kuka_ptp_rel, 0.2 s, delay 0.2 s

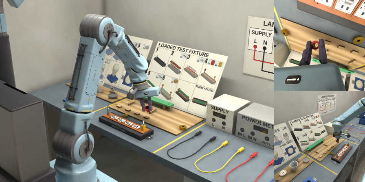R joints -8 17 4 118 -35 56 -16, 470 37 80, 3 -23 -97, -45 87 -22, 19. Torso joints 379. Camera -598 -945 736, 67 65 -37, 69 -72 -1

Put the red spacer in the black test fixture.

PTP_REL {A1 1.39, A2 -1.83, A3 0.48, A4 1.41, A5 12.65, A6 -1.43, A7 7.93}
GRIP(13.7)
